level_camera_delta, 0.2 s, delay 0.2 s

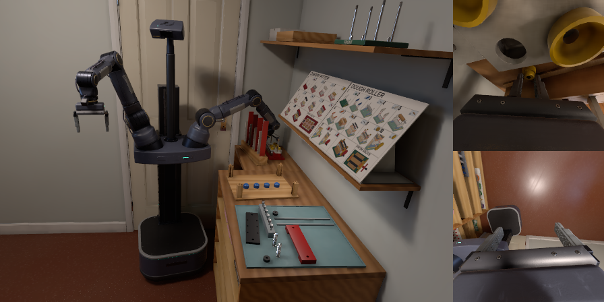R -587 422 1234, 0 100 0, -96 0 -29, 110. L 281 742 1978, -45 89 13, -28 0 -96, 23. Base. Camera 772, 2 37 93, 100 -7 0

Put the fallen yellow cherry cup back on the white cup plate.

R500500500 L500471500500500500495 B500500500
